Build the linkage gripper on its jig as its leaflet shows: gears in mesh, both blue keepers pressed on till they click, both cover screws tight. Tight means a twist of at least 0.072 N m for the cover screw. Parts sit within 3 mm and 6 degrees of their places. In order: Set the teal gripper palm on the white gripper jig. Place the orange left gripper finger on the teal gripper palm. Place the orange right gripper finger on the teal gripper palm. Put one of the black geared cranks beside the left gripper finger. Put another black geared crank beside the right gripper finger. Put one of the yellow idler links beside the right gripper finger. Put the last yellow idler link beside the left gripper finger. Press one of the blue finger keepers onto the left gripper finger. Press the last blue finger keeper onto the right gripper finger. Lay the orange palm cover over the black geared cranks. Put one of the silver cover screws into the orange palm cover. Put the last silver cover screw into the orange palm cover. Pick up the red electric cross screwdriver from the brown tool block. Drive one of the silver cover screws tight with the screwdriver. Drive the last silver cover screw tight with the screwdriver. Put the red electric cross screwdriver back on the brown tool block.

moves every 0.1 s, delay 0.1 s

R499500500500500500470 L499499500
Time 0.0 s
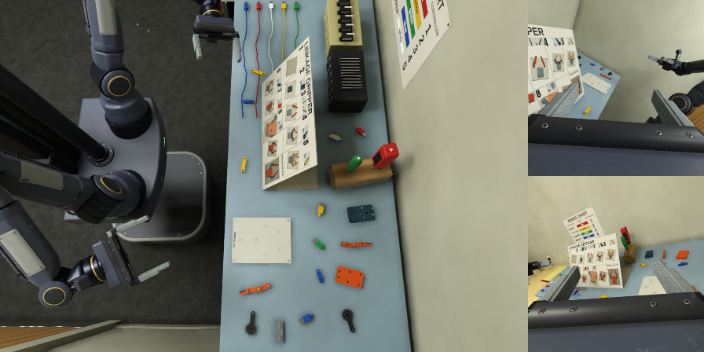C573 R437699271589507545541529414110e355650302 L467708404519507402409463480110e393659445

R507503499
R518507497498501501500
R532513495497501502500 L500500499
R543517493496502503500
R550521492496502503500
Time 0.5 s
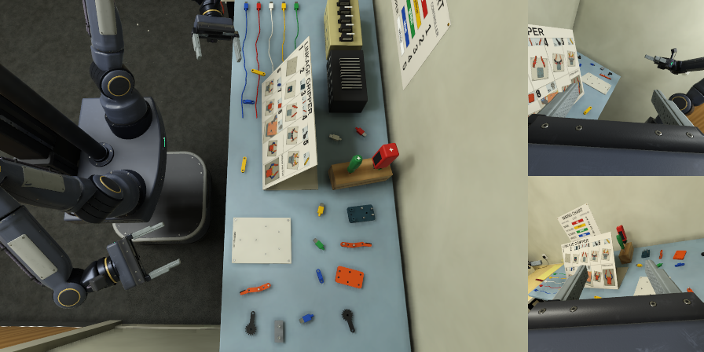C573 R446703270589510544540527413080e358649297 L466708404519507402409463480110e393659445

R552522492496502503500
R551522493496502503500
R552521494496503503500
R552521496495503503500
R551522498495503503500
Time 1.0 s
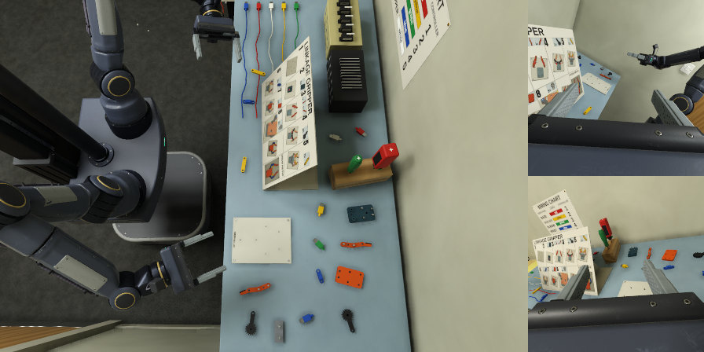C573 R474715267590518540536523410080e374650279 L467708403519507402409463480110e393659445

R551522500495503504500
R551523502496503504500
R550522505496503504500
R550523507495503504500
R550523509495503504500
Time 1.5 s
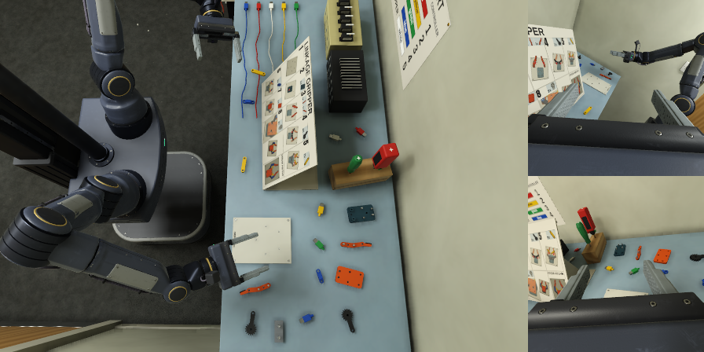C573 R501727268590528535531518407080e393655268 L467708403519507402409463480110e393659445

R549523509495503504500
R550523511495503504500
R548523511496503504500
R549523514496503504500
R549523515496504504500
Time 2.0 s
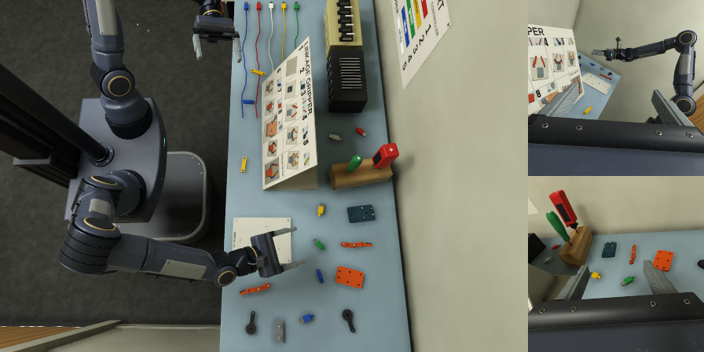C573 R529741275588538528525512404080e419667266 L467708403519507402409463480110e393659445

R547523518495504504500
R546523520495504504500
R545523522496503504500
R545523524496503504500
R541521523496503504500
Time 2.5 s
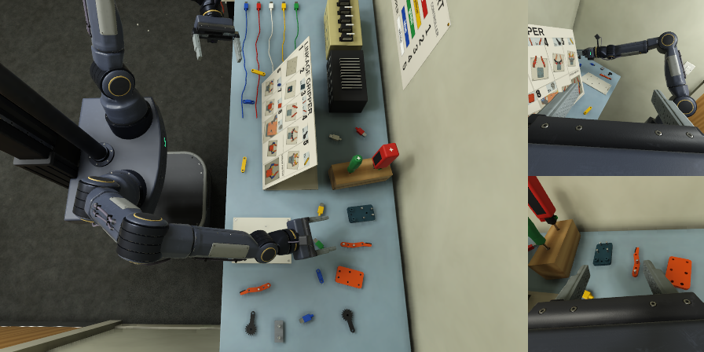C573 R551752284586546521520507402080e435677270 L467708404519507402409463480110e393659445

R534517521497504504500
R530515520497503503500
R531516521497503503500
R535518525497503504500
R532516524497503503500
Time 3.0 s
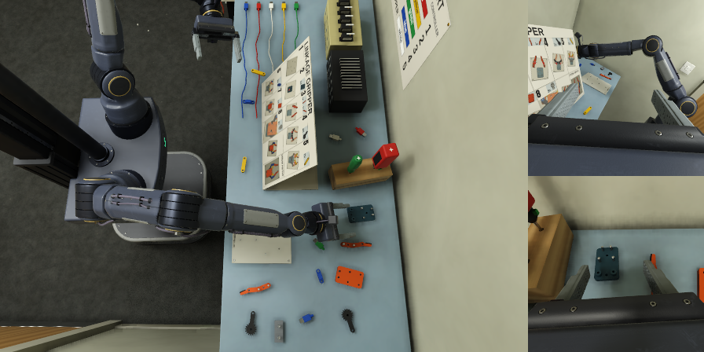C573 R569763296584553514515503401080e451689287 L467708404519507402409463480110e393659445

R524511520497502502500
R512505509
R504501504
R500500499500500500500
hold
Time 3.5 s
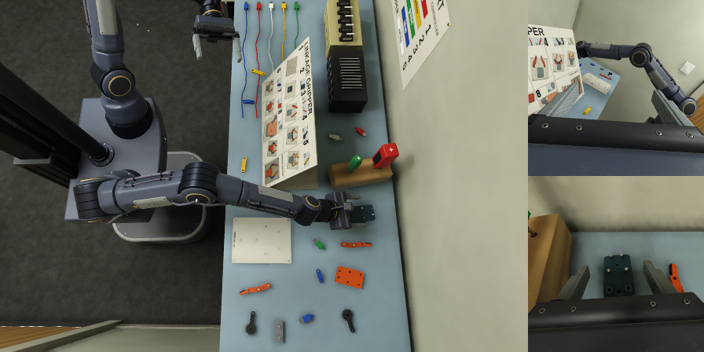C573 R578767303582556510512500401080e458702307 L467708404519507402409463480110e393659445

hold
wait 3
R498498499
R497498499
R498498499
hold
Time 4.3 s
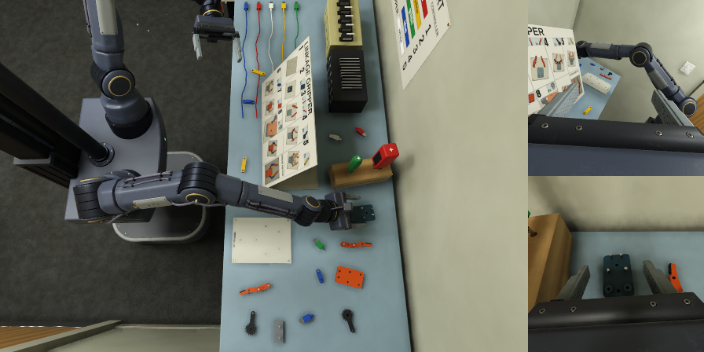C573 R577767302582556510512500401080e458702307 L467708404519507402409463480110e393659445

hold
R503506500500500500492
R508513500
R509518501
R508517501
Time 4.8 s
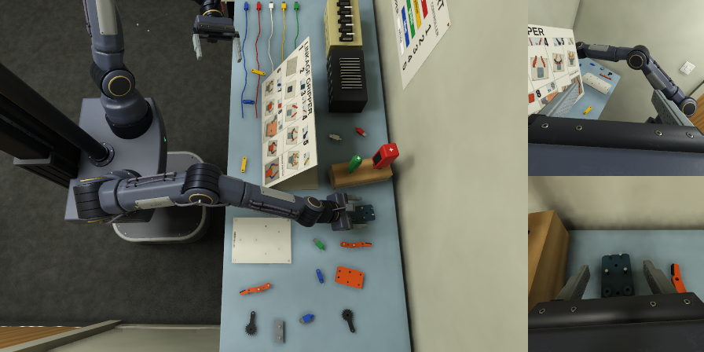C573 R580771302582556510512500401080e460706308 L467708404519507402409463480110e393659445

R504515500
R501512499
R499505500
hold
hold
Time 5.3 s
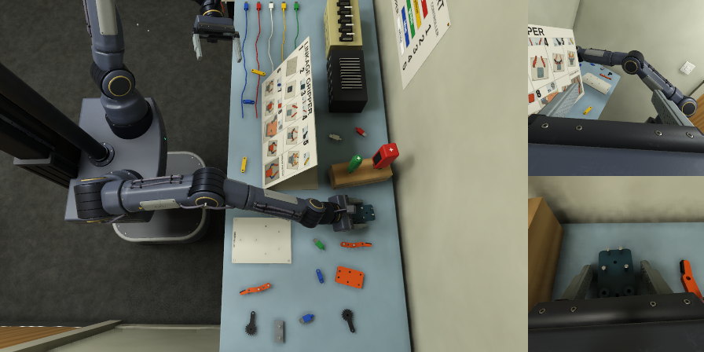C573 R582777302582556510512500401072e462713307 L467708404519507402409463480110e393659445

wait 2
R499499499500500500460
R499499499500500500460
R499500500500500500460
R498499500
R498499500500500500460
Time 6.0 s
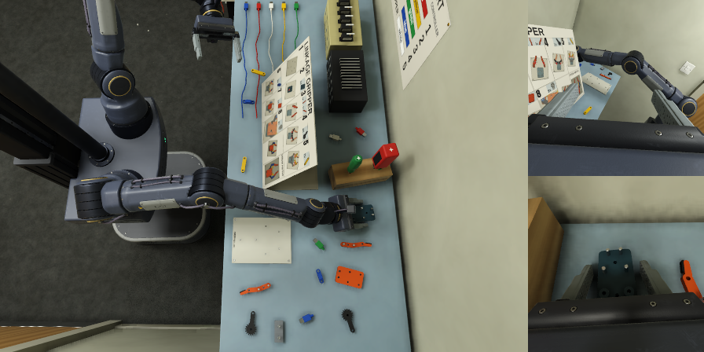C573 R582777303582556510512500401062e462714307 L467708404519507402409463480110e393659445

R499498499500500500460
R499499499500500500490
R499499499500500500490
R498492500500500500490
R496480500
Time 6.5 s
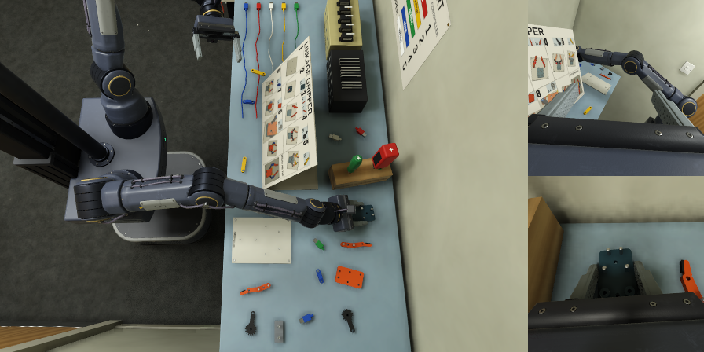C573 R582777302582556510512500401053e462714307 L467708404519507402409463480110e393659445

R486474496500501499500
R469480490500502499500
R460489489
R465496492500501501500e483466463
R473501494e487484458
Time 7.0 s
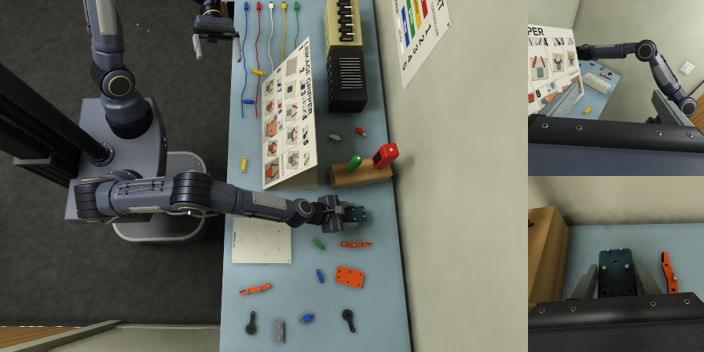C573 R570768299583555508510500401053e456695300 L466708404519507402409463480110e393659445

R476503495e487496446
R478499494e486503442
R478496494501501500500
R466498492
R452499490500502500500
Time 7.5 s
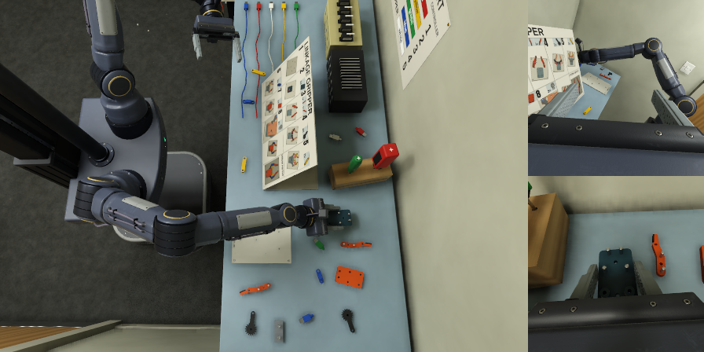C573 R558768297582557507509500400053e448692275 L467708404519507402409463480110e393659445

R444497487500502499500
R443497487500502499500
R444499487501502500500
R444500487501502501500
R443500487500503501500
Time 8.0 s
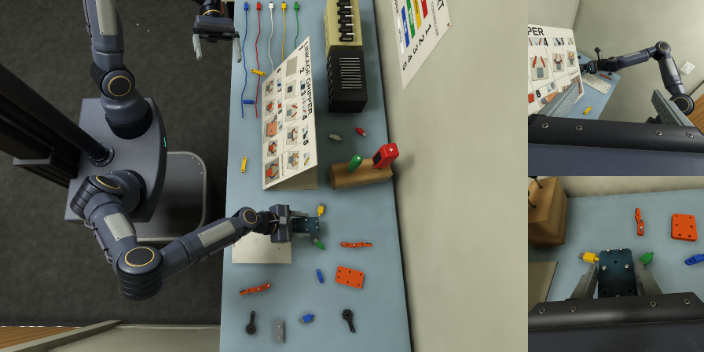C573 R530767290583556504505500400053e431688253 L467708404519507402409463480110e393659445

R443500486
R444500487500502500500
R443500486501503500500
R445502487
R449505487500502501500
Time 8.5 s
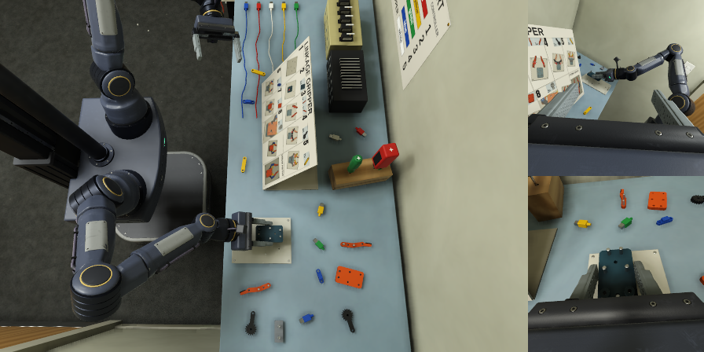C573 R501766284583555501501500400053e412682243 L467708403519507402409463480110e393659445

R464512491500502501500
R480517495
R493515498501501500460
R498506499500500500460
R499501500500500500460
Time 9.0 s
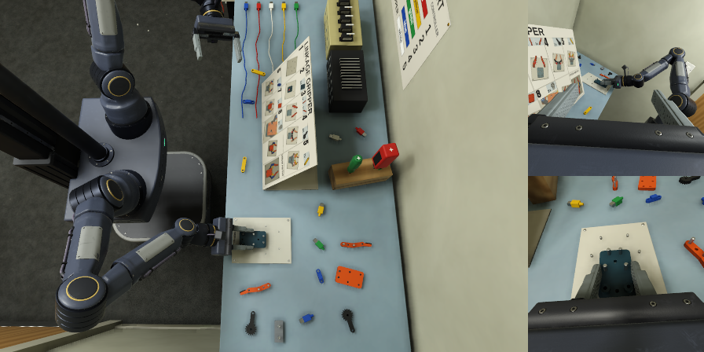C573 R489772280583556499499500400043e404685238 L467708403519507402409463480110e393659445

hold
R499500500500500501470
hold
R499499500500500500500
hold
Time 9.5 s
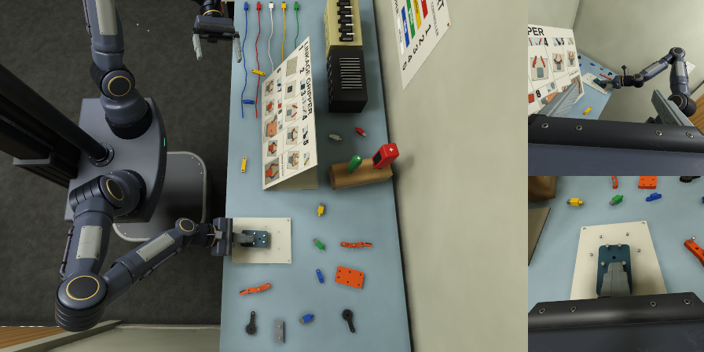C573 R489772280583556499499500400000e404684238 L467708403519507402409463480110e393659445

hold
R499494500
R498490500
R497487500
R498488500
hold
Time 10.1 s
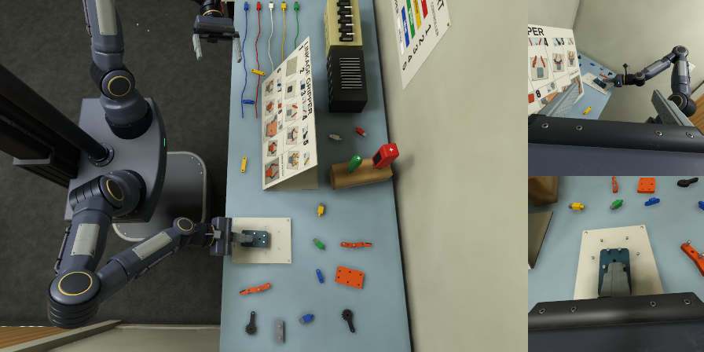C573 R488768280583556499499500400000e402681240 L467708403519507402409463480110e393659445

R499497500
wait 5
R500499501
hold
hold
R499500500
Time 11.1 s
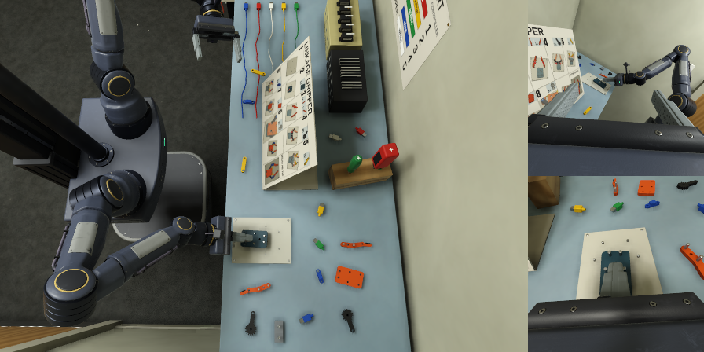C573 R488767281583556499499500400000e401679241 L467708403519507402409463480110e393659445

hold
R499499500500500500540
R499499500500500500540
R499499500500500500540
R499500500500500500540
R499499500500500500540
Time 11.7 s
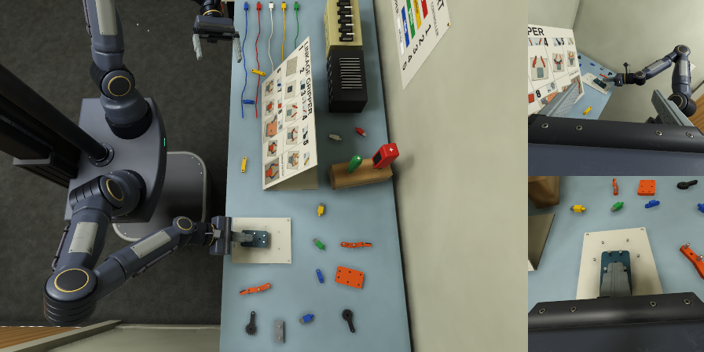C573 R488767281583556499499500400006e401679241 L467708403519507402409463480110e393659445

R499499500500500500540
R499499500500500500537
hold
hold
hold
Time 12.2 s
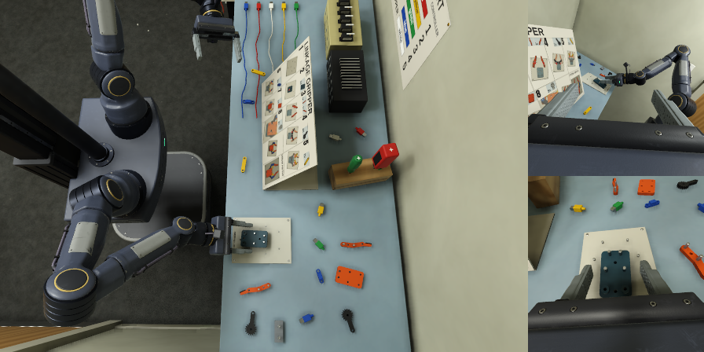C573 R488767281583556499499500400072e401678241 L467708403519507402409463480110e393659445

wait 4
R502501501500501500500
R507505502500503501500
R510509502500504501500
R508511501500503501500
R504511501500502501500
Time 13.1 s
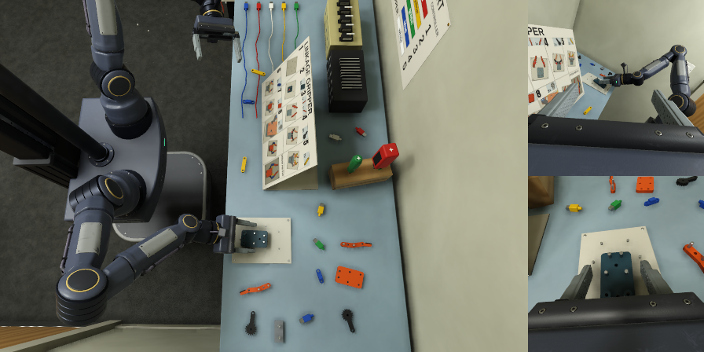C573 R491770281582557496495500400072e406681241 L467708404519507402409463480110e393659445

R501510500
R499507500
hold
R499500500
hold
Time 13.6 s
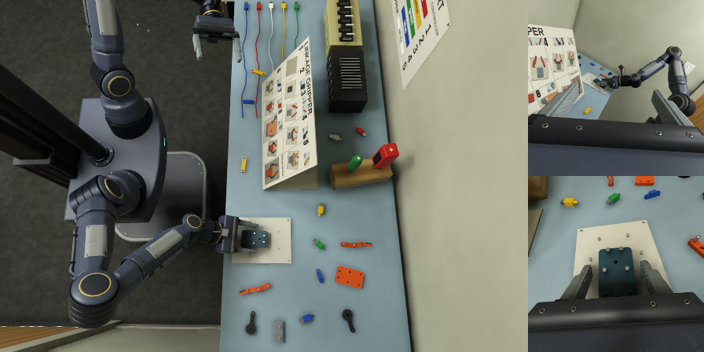C573 R492774281581558495494500400072e410685239 L467708403519507402409463480110e393659445

hold
R499500500500500500460
R499499500500500500460
R499499500500500500460
hold
R499500500500500500460
R499499500500500500490
R499497500500500500490
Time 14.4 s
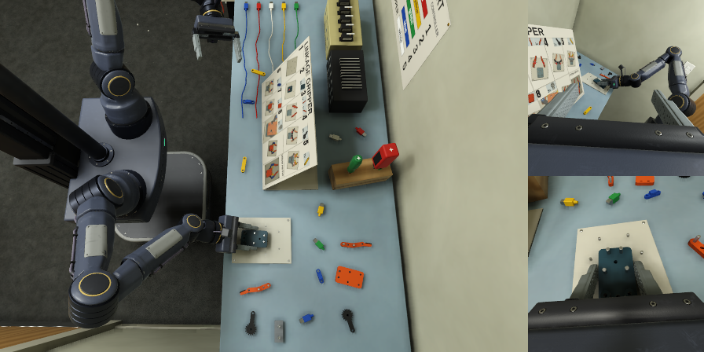C573 R492774281581558495494500400053e410685240 L467708404519507402409463480110e393659445

R499493500500500500490
R498492500500499502500
R495495500500498505500
R493499499500497507500
R492501499500496508500
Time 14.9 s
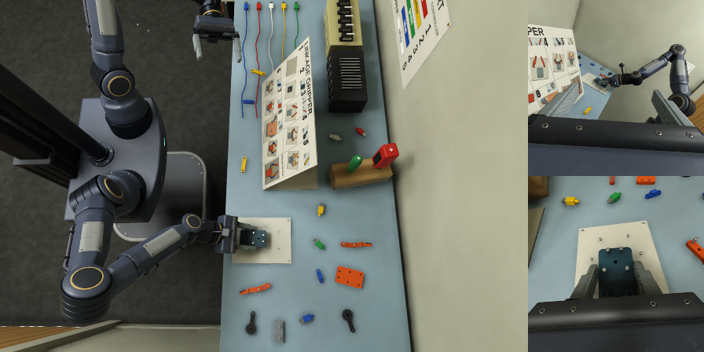C573 R491772281578562497496500400053e408681242 L467708403519507402409463480110e393659445

R493501499501497507500
hold
R498499500500499501500
hold
hold
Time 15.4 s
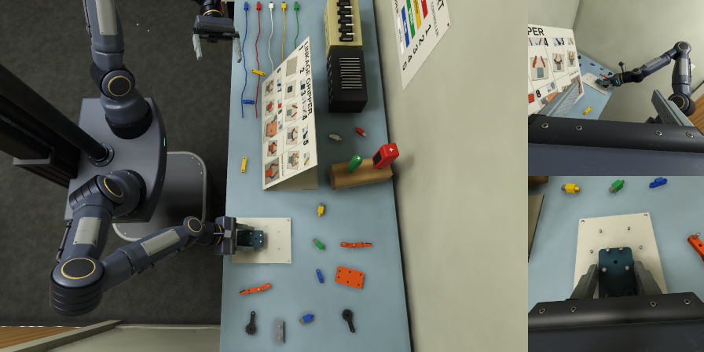C573 R489772281573568500500500400053e405675246 L467708403519507402409463480110e393659445

R499501499
R499503499
R499503500
R499503500
R499503500
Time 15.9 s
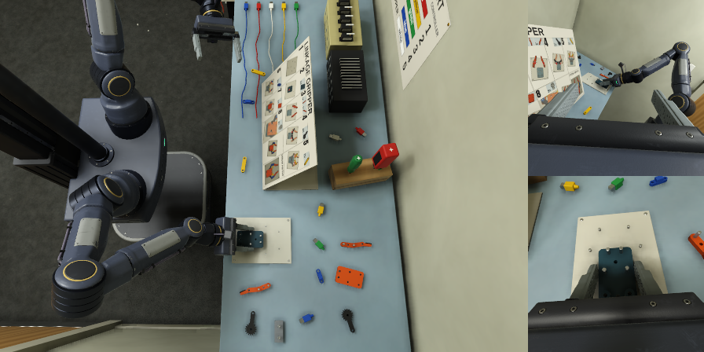C573 R489774281573568500500500400053e406676245 L467708403519507402409463480110e393659445

R500503500
R500503500
R499503500
hold
hold
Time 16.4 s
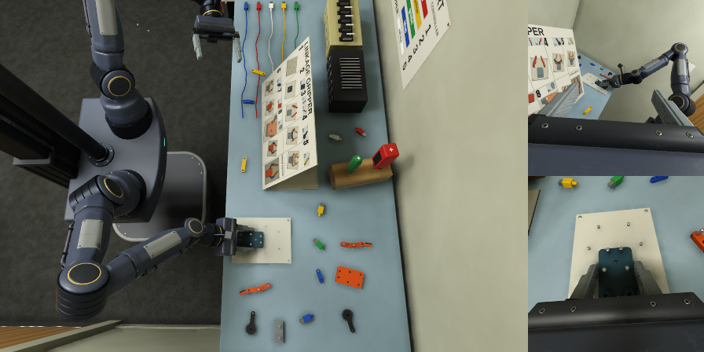C573 R489775281573568500500500400053e407678244 L467708403519507402409463480110e393659445

hold
R499499501500500501515
R500499500500500500506
R500500500500500500500
R499500500
hold
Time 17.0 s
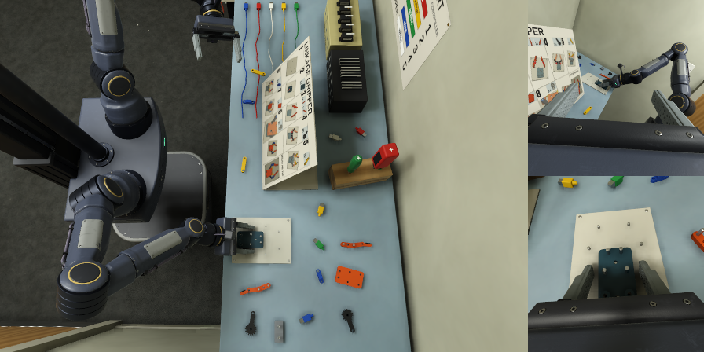C573 R489775281573568500500500400068e407678244 L467708404519507402409463480110e393659445

hold
hold
Re503493508
Re506487515
Re507485519
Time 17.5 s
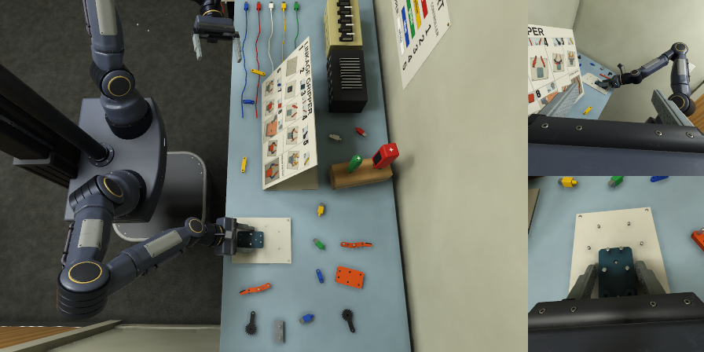C573 R489775281573568500500500400059e408677245 L467708403519507402409463480110e393659445

Re508485519
Re508487519
Re507488518
R499493500e501486518
R499482499e489482517
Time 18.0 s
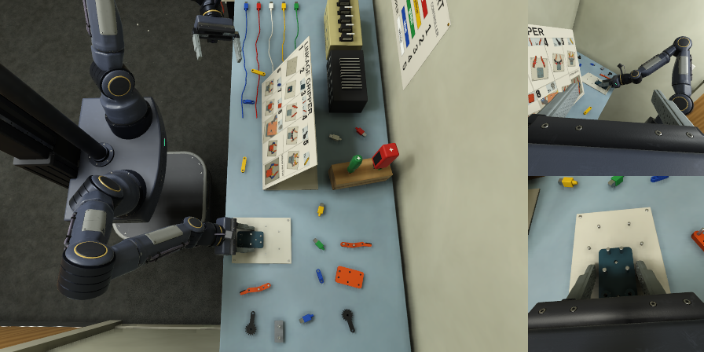C573 R489775281573568500500500400059e411670255 L467708403519507402409463480110e393659445

R499479492500500504500
R499485482500499511500
R500492477500498515500
R501496477500498514500
R501498478500498513500e515489535
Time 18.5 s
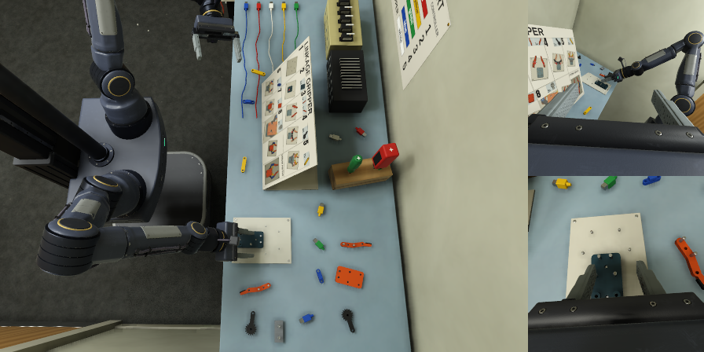C573 R489768274562579501502500400059e407659270 L467708403519507402409463480110e393659445

R500500475500498515500e520495531
R500501471499499517500e523501526
R500502470499499518500e526506519
R500501469499498518500
R500501468499498518500
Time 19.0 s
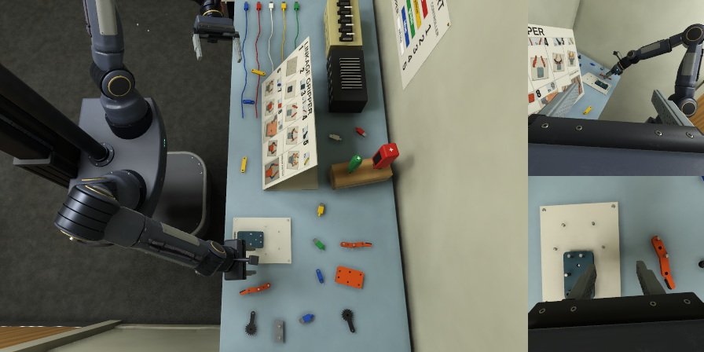C573 R490769262541591502505500400059e415658280 L467708404519507402409463480110e393659445

R499501469498498518500
R500501471498498518500
R500501472498498517500
R500501477499499514500
R499500483499499510500
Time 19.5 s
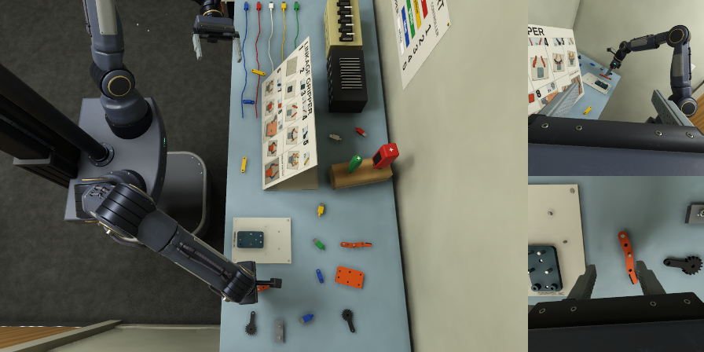C573 R491769246510600501509500400059e430667283 L467708404519507402409463480110e393659445

R499500491500499506500
R499500497500500502500
hold
hold
R499510500500500499473
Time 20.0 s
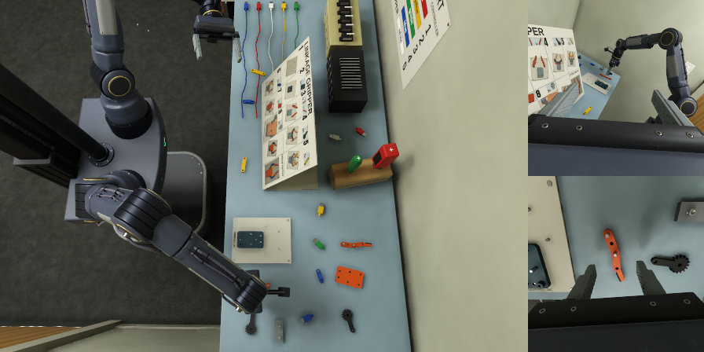C573 R491769242500600500509500400059e436672282 L467708403519507402409463480110e393659445

R499521500
R498524500
R499518500
R499509500
hold
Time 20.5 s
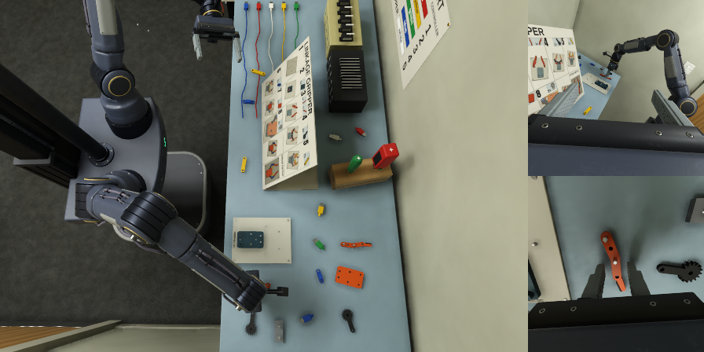C573 R490778242500600500509500400032e438675281 L467708403519507402409463480110e393659445

R499500501
hold
hold
hold
R499499500500499500468
hold
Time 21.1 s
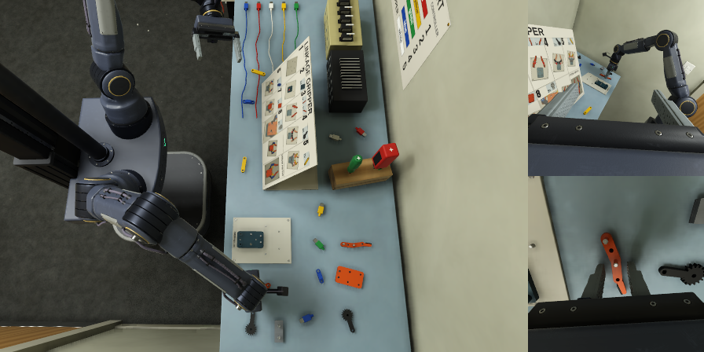C573 R491779242500600500509500400032e439675281 L467708404519507402409463480110e393659445

R499499499500500500500
hold
hold
hold
R499492501
R499480501
